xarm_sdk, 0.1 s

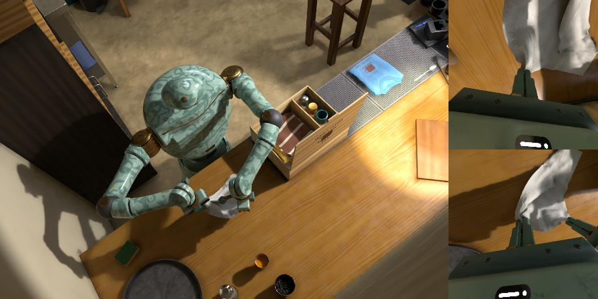R 443 -207 146, 8 22 -97, 11 97 22, 2. L 536 -64 98, 4 -3 -100, -82 57 -5, 2. Base. Camera 1007 -249 1650, -43 16 -89, 60 79 -15
right.set_servo_cartesian([443.1, -207.4, 145.6, 167.0, 3.2, 172.8])
right.set_gripper_position(15)
left.set_servo_cartesian([535.7, -63.5, 98.5, -177.2, -0.1, -125.1])
left.set_gripper_position(15)
base.move(0.0, 0.0, 0.0)

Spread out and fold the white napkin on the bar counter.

right.set_servo_cartesian([453.8, -209.4, 163.0, 166.6, 4.6, 173.7])
right.set_gripper_position(0)
left.set_servo_cartesian([535.1, -55.6, 124.9, -176.2, -0.6, -120.1])
left.set_gripper_position(0)
